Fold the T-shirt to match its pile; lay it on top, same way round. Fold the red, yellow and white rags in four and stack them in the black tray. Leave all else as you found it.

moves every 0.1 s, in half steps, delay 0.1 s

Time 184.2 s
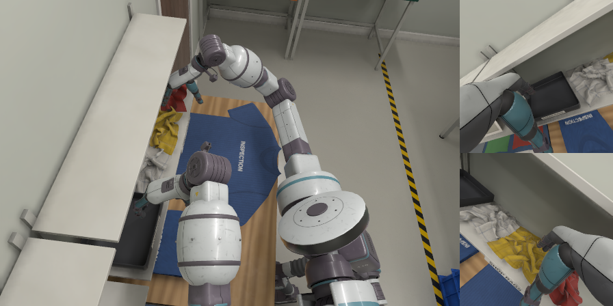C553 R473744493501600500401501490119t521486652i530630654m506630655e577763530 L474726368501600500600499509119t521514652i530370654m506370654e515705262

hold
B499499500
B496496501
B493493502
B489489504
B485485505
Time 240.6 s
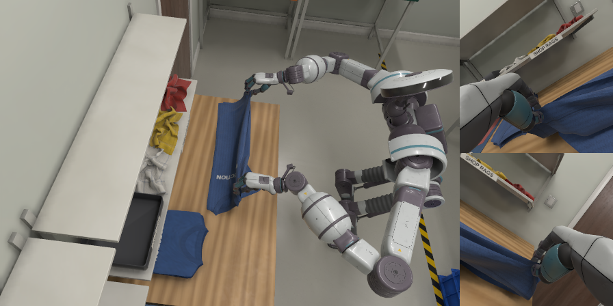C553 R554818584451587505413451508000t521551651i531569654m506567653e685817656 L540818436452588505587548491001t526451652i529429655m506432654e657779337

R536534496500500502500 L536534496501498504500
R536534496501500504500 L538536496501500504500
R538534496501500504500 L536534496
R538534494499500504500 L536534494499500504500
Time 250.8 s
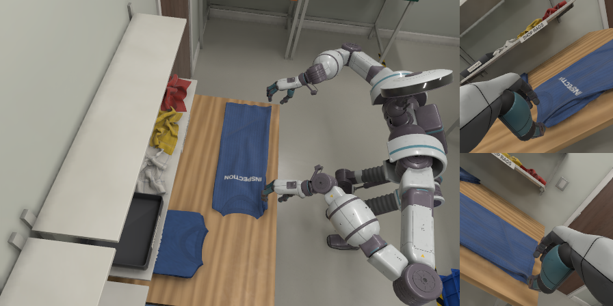C553 R588820580480598502403479510049t521523653i530592654m506593655e695806663 L574820433479598502597521490049t521477653i530408655m505407655e672773331

R475432494499500485500t500499500i500501500m500501500e417492479 L477432511498500483500t500501500i500499500m500499500
R467428491499502485500t500495500i500504500m500504500 L470430516499500485500t500504500i500496500m501496500
R463426490499502487500t500499500i500501500m500501500 L467426519499500487500t500501500i500499500m501499500
R458424486499500487500t500496500i500504500m500504500 L462422522498500489500t500504500i500496500m500496500
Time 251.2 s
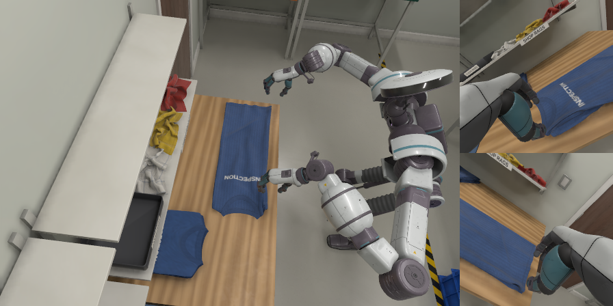C553 R583806578489599501401489510054t521521653i530595655m506595655e682805659 L569807436489599501599511490054t521479653i530405655m506405655e663772334

R454422486498500489500t500499500i500501500m500501500 L457420525498500489500t500501500i500499500m500499500e424476538
R446418484500500490500t500496500i500504500m500504500 L453418528498500489500t500504500i500496500m500496500
R444416483500500492500t500499500i500501500m500501500e405454456 L450416530498500491500t500501500i500499500m500499500
R447422482499500494500t500496500i500504500m500504500e430434472 L450422530499500496500t500505500i500496500m500496500
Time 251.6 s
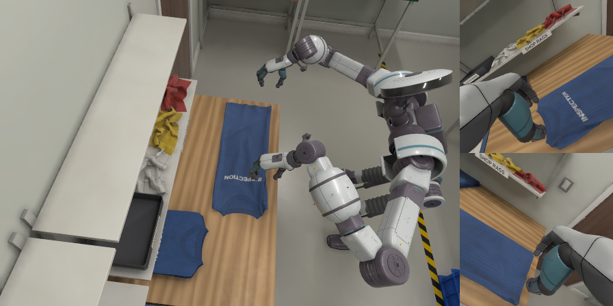C553 R573789575497600500401497510060t521518653i530598655m505599655e660801650 L560789441497600501599503490060t521482653i530402655m506402655e647768342

R451432483t500499500i500501500m500501500e456420488 L455432527498500498500t500501500i500499500m500499500
R462446487500500500500t500496500i500504500m500504500e474426496 L467446519t500504500i500496500m500496500
R475462492t500493500i500506500m500506500e488444499 L477462513500500500500t500506500i500494500m500494500
R486480497t500492500i500508500m500507500e498470502 L488480508t500508500i500492500m500492500
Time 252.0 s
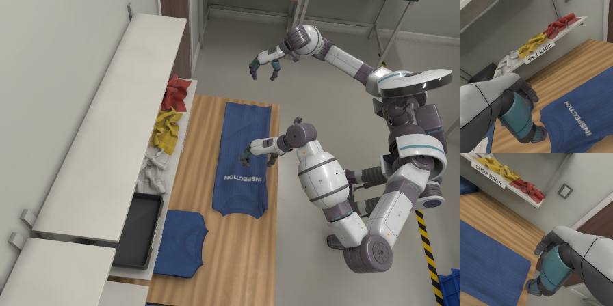C553 R563776572501600500400501510066t521515653i530601655m505602655e648785646 L551776446500600500599500490066t521485653i530399655m506398655e634762351

hold
hold
hold
R502506492500504500500 L497506505500504500500m500501500
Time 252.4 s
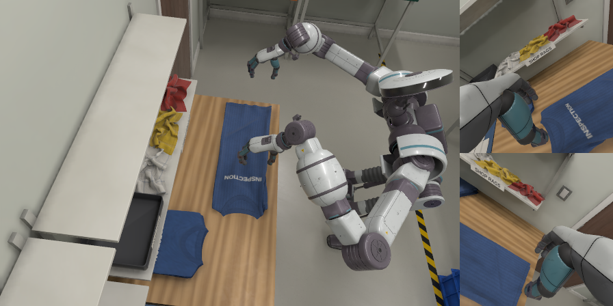C553 R562774571500600500401500510079t521509653i530608655m505608655e648781646 L550774447500600500599500490079t521491653i530392655m506392655e632761352

R504514482500506500500t501500500i500499500 L495514515500508500500t501500500i500501500
R505524468500510500500e493492496 L492524525500514500500
R507530461500514500500t500502500i500498500m500498500e494476499 L491530533500520500500t500498500m500502500
R511534451500518500500e491466496 L489536539500524500500t500496500i499501500m500501499
